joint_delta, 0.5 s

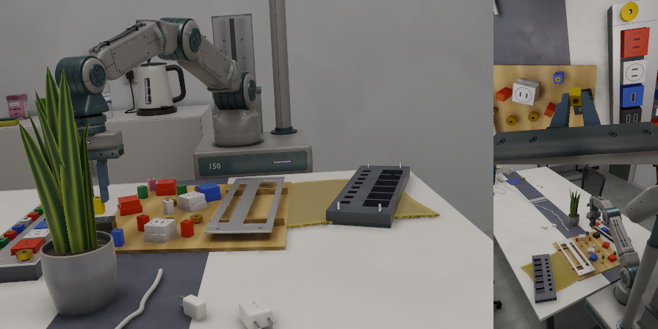R joints 17 60 -7 46 6 74 -23, 715 -237 104, 1 0 -100, 1 -100 0, 17. Torso joints 430. Base. Camera 1643 87 355, -97 -4 -22, -3 100 -7

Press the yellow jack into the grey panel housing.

R425325490742495438586483 B500500500
